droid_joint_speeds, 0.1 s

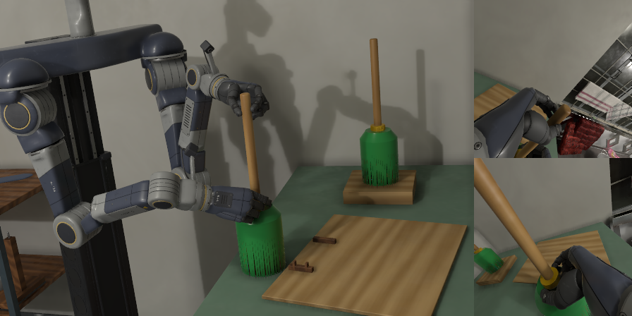R joints -34 16 18 93 45 -61 18, 468 110 969, -19 84 -50, 97 23 2, 30, tips 17 16 124, 15 79 125, 6 44 74, -10 40 66, -21 39 60. L joints -23 24 18 140 1 -89 70, 464 118 1190, 62 -70 -35, -75 -66 0, 16, tips 15 -31 124, 23 -62 126, 5 -63 125, -10 -42 56, -22 -41 51. Torso joints 620. Base. Camera 1451 -879 1491, -69 67 -28, 71 69 -11

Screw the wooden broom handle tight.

[0.00, 0.00, 0.00, -0.01, 0.00, 0.00, 0.00, 0.64, 0.000, 0.000, 0.000, 0.000, 0.000, 0.000, 0.000, 0.000, 0.000, 0.000, 0.000, 0.000, 0.000, 0.000, 0.000, 0.75, 0.34, 0.48, -0.61, 1.98, -0.48, -1.00, 0.99, 0.000, 0.000, 0.000, 0.000, 0.000, 0.000, 0.000, 0.000, 0.000, 0.004, -0.017, -0.006, 0.000, 0.000, 0.000, 0.000, 0.000, 0.000, 0.00]
